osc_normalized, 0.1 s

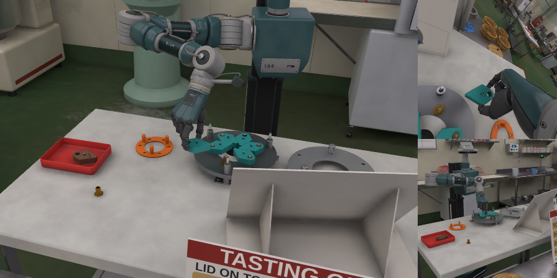R 519 -273 116, -1 0 -100, 85 -52 -1, 27, tips 15 18 124, 15 75 125, 6 45 62, -10 43 56, -22 42 51. Base. Camera 1481 -226 718, -85 0 -52, -1 100 2

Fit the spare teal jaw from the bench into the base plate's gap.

[-0.024, 0.070, 0.020, 0.011, -0.001, 0.225, 0.75, 0.000, 0.000, 0.000, 0.000, 0.000, 0.000, 0.000, 0.000, 0.000, 0.000, 0.000, 0.000, 0.000, 0.000, 0.000, 0.000, 0.000, 0.000]
